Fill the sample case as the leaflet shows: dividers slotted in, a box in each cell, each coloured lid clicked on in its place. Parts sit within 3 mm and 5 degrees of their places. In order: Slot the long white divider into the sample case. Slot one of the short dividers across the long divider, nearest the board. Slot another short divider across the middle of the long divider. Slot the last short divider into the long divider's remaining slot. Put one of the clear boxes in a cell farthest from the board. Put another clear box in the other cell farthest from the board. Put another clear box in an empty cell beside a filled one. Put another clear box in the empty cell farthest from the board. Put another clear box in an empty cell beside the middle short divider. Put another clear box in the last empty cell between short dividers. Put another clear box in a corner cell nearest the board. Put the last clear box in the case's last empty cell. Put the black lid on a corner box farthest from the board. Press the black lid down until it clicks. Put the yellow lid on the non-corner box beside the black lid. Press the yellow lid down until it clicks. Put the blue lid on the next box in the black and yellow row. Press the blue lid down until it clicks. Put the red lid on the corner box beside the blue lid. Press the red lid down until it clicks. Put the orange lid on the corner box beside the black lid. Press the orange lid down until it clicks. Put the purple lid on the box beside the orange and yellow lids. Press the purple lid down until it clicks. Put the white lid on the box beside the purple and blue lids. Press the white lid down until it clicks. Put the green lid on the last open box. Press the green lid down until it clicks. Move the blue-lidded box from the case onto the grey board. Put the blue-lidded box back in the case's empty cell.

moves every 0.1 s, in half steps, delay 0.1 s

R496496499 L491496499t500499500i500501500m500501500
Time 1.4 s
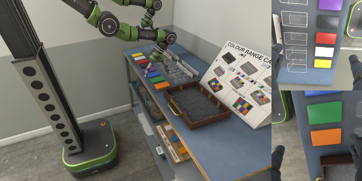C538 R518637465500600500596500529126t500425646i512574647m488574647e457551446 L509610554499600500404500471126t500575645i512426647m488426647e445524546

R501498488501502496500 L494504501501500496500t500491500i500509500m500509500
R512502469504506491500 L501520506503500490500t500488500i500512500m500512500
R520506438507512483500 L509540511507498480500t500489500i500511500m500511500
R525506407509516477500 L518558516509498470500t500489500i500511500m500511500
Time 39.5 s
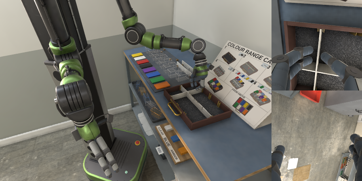C538 R462620311533583455550444434126t500425646i512574647m488574647e417574402 L573644436496599514530515406016t500517646i512484647m488484647e489574473

L506478549503540502500
L509492556503544502500
L507498559504546501500
L507498559503546500500
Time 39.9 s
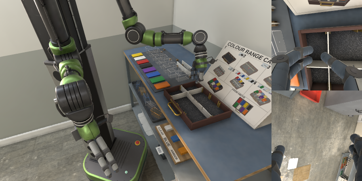C538 R462620311533583455550444434126t500425646i512574647m488574647e417574402 L574638443499599516511516402016t500517646i512484647m488484647e490574475

L507498559503548500500
L507498559504548501500
L508500560504546501500
L508500560504546501500
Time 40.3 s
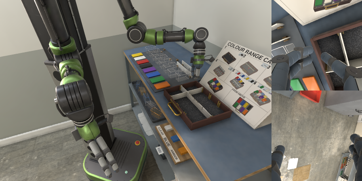C538 R462620311533583455550444434126t500425646i512574647m488574647e417574402 L575638453504598517483518403016t500517646i512484647m488484647e491574477

L509498559503546500500
L509498559504546498500
L511498560504546498500
L512500563504548498500
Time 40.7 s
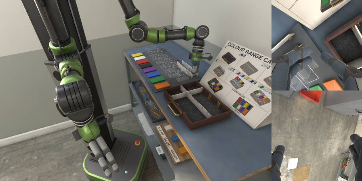C538 R462620311533583455550444434126t500425646i512574647m488574647e417574402 L577638463509598518458520411016t500517646i512484647m488484647e494573478

L514500562504548498500
L517498562504546498500
L517498562505546496500
L517500562507546493500
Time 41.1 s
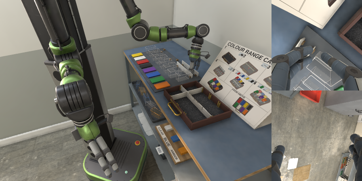C538 R462620311533583455550444434126t500425646i512574647m488574647e417574402 L580638473515597516436522427016t500517646i512484647m488484647e497572481

L519500563509546491500
L520498561507546493500
L520498561505544494500
L520498561502544497500
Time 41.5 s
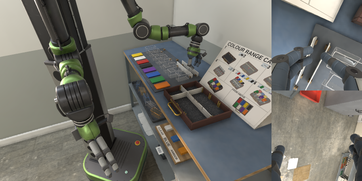C538 R462620311533583455550444434126t500425646i512574647m488574647e417574402 L583638484523596515420528447016t500517646i512484647m488484647e498571483

L517500554500538500500
L514498539498528506500
L506498522500516507500
hold
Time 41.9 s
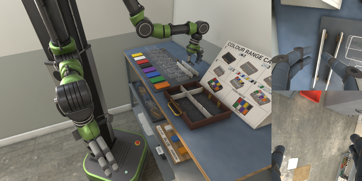C538 R462620312533583455550444434126t500425646i512574647m488574647e417574402 L587638493527596509410528467016t500517646i512484647m488484647e502570486

L500496503
hold
hold
hold
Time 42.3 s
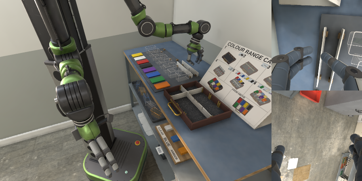C538 R462620311533583455550444434126t500425646i512574647m488574647e417574403 L587638494525597508408526470016t500517646i512484647m488484647e504569486

L497518500498500506500
L500536500495500514500
L500556500492500521500
L503562500491500523500
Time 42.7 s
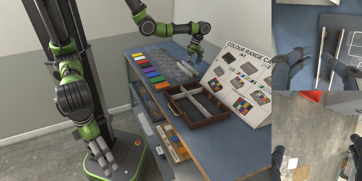C538 R462620311533583455550444434126t500425646i512574647m488574647e417574403 L587641494521597507408523470016t500517646i512484647m488484647e507567486

L500558500494500518500
L497546500496500512500
L496526499
L496510499
